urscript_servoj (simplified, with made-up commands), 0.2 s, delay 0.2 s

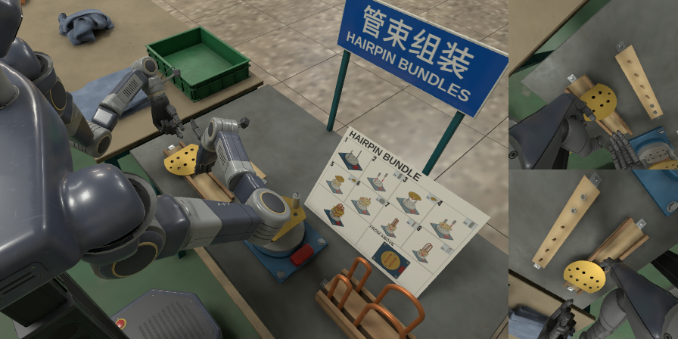R joints 2 58 -83 69 79 -55 148, 432 207 149, -6 95 -31, -6 -31 -95, 96, tips 15 -36 106, 21 130 107, 4 131 108, -12 131 104, -30 124 85. L joints 54 32 -28 69 47 -115 75, 431 309 132, 2 -95 -30, 8 -30 95, 19, tips 15 -23 125, 15 -70 125, 6 -44 74, -10 -40 66, -21 -39 60. Torso joints 735. Base. Camera 71 -527 942, 42 50 -76, 77 -63 1
right: servoj([0.0357, 1.0036, -1.4562, 1.2094, 1.3705, -0.9576, 2.5897])
right: rq_move(0)
right: set_thumb([0.015, -0.036, 0.106])
right: set_index([0.021, 0.130, 0.107])
right: set_middle([0.004, 0.131, 0.108])
right: set_ring([-0.012, 0.131, 0.104])
right: set_little([-0.030, 0.124, 0.085])
left: servoj([0.9483, 0.5665, -0.4823, 1.2108, 0.8288, -2.0046, 1.3081])
left: rq_move(206)
left: set_thumb([0.015, -0.023, 0.125])
left: set_index([0.015, -0.070, 0.125])
left: set_middle([0.006, -0.044, 0.074])
left: set_ring([-0.010, -0.040, 0.066])
left: set_little([-0.021, -0.039, 0.060])
set_torso([0.735])
set_base([0.000, 0.000, 0.0000])

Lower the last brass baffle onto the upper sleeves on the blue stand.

right: servoj([-0.0738, 1.0000, -1.4275, 1.0937, 1.3785, -0.9188, 2.5721])
right: set_index([0.021, 0.129, 0.107])
right: set_middle([0.004, 0.130, 0.109])
right: set_ring([-0.012, 0.131, 0.105])
right: set_little([-0.030, 0.125, 0.084])
left: servoj([0.9461, 0.5666, -0.4822, 1.2095, 0.8294, -2.0038, 1.3100])
left: rq_move(207)
left: set_index([0.016, -0.070, 0.125])
